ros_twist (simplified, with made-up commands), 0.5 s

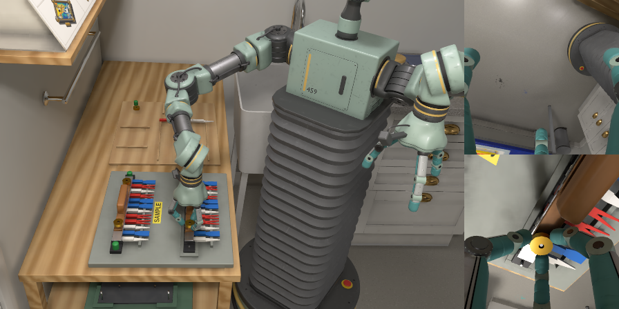R 567 -146 870, 0 0 -100, -63 78 0, 27, tips 0 -21 146, 18 9 146, -19 11 146. L 511 368 1259, 0 0 -100, 0 -100 0, 142, tips 0 82 147, 71 -41 147, -71 -41 147. Base. Camera 1352 494 1818, -69 -45 -57, -59 81 7

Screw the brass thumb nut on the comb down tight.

right_twist: {linear: {x: 0.000, y: 0.000, z: 0.000}, angular: {x: 0.00, y: 0.00, z: 0.00}}
right_gripper: {position: 0.007}
right_thumb: {thumb_x: 0.000, thumb_y: 0.033, thumb_z: -0.014}
right_index: {index_x: -0.038, index_y: -0.022, index_z: -0.024}
right_middle: {middle_x: 0.040, middle_y: -0.024, middle_z: -0.023}
left_twist: {linear: {x: 0.000, y: 0.000, z: 0.000}, angular: {x: 0.00, y: 0.00, z: 0.00}}
left_gripper: {position: 0.142}
left_thumb: {thumb_x: 0.000, thumb_y: 0.000, thumb_z: 0.000}
left_index: {index_x: 0.000, index_y: 0.000, index_z: 0.000}
left_middle: {middle_x: 0.000, middle_y: 0.000, middle_z: 0.000}
cmd_vel: {linear: {x: 0.000, y: 0.000}, angular: {z: 0.000}}
